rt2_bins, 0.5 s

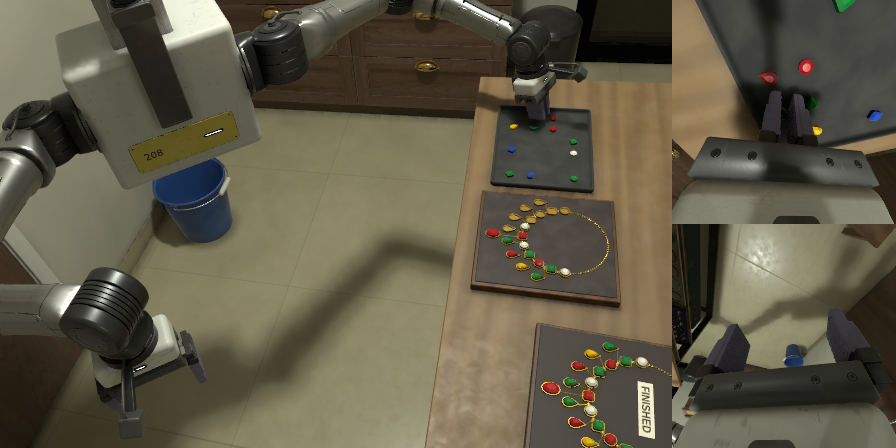R 603 -151 1054, 0 0 -100, 0 -100 0, 94. L 181 778 830, 23 12 -96, 45 -89 0, 11. Camera 1068 -1 1742, -65 18 -74, 40 91 -13

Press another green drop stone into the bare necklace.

0 128 128 128 128 128 128 0 165 93 156 128 128 135 254
